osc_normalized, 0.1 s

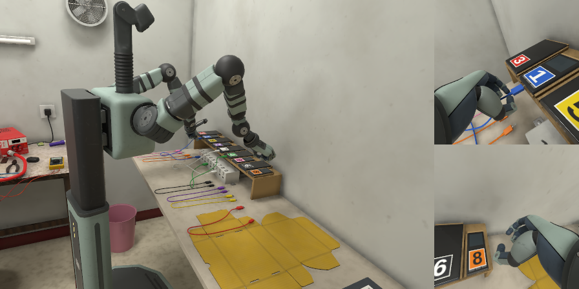R 523 -317 200, 40 29 -87, 57 -82 -1, 14, tips 14 21 90, 14 58 92, 6 36 62, -8 34 55. L 587 248 101, 46 -11 -88, -22 -98 1, 1, tips 14 -29 91, 15 -48 92, 5 -37 62, -8 -34 55. Base. Camera -371 -1027 647, 62 71 -33, 77 -64 8

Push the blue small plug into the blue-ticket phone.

[0.000, 0.000, 0.000, 0.000, 0.000, 0.000, 0.65, 0.000, 0.000, 0.000, 0.000, 0.000, 0.000, 0.000, 0.000, 0.000, 0.000, 0.000, 0.000, 0.011, -0.009, 0.011, 0.001, 0.001, 0.029, 1.00, 0.006, -0.039, -0.019, 0.013, 0.039, -0.019, 0.001, 0.001, -0.008, 0.000, 0.000, -0.007, 0.000, 0.000, 0.000]
